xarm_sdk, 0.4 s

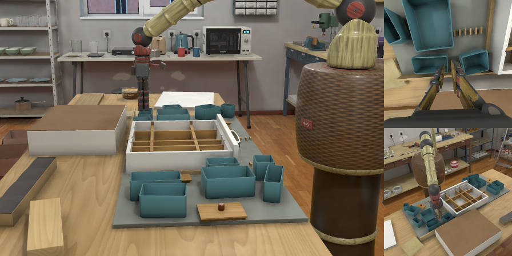R 617 -540 106, 0 0 -100, 36 93 0, 18. Base. Camera 1141 1201 509, -38 -89 -27, -92 39 0
arm.set_servo_cartesian([617.3, -539.5, 106.5, 180.0, -0.2, 159.0])
arm.set_gripper_position(113)
base.move(0.0, 0.0, 0.0)

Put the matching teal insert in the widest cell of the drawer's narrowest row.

arm.set_servo_cartesian([615.2, -540.7, 83.7, 180.0, -0.2, 159.0])
base.move(0.1, 0.1, 0.0)
